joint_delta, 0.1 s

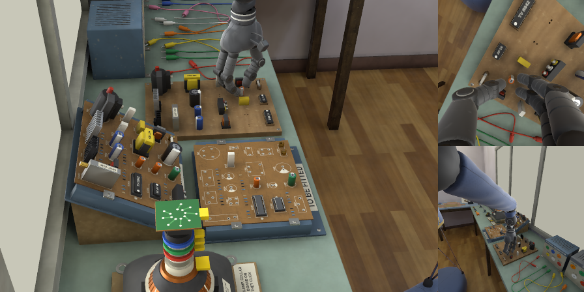R joints 109 40 -124 106 -66 8 108, 745 -261 804, -1 0 -100, 70 71 -1, 20, tips 0 -22 177, 15 21 178, -15 20 178. Torso joints 604. Base. Camera 623 946 1591, 11 -76 -64, -99 -16 3

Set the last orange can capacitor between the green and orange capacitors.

R496502499502505492496501t500500500i500500500m500501501 B500500500
